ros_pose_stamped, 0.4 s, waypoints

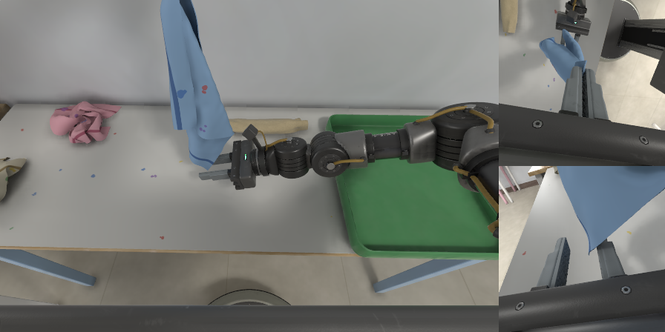R 453 106 86, 2 97 -25, 100 -2 0, 31. L 487 73 466, -18 -17 -97, -98 5 17, 3. Base. Head 0 55. Camera 122 0 570, 57 0 -82, 0 -100 0
right_pose: {position: {x: 0.4534, y: 0.1062, z: 0.0857}, orientation: {x: -0.566, y: -0.551, z: -0.437, w: 0.429}}
right_gripper: {position: 0.0311}
left_pose: {position: {x: 0.4867, y: 0.0726, z: 0.4662}, orientation: {x: 0.690, y: -0.713, z: -0.001, w: 0.124}}
left_gripper: {position: 0.0029}
base: {forward: 0.0000, left: 0.0000, turn_left: 0.000}
head: {pan: 0.001, tilt: 0.959}

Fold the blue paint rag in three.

right_pose: {position: {x: 0.4530, y: 0.1078, z: 0.0850}, orientation: {x: -0.566, y: -0.551, z: -0.438, w: 0.429}}
left_pose: {position: {x: 0.4867, y: 0.0723, z: 0.4663}, orientation: {x: 0.690, y: -0.713, z: -0.001, w: 0.125}}
left_gripper: {position: 0.0036}
head: {pan: 0.002, tilt: 0.959}
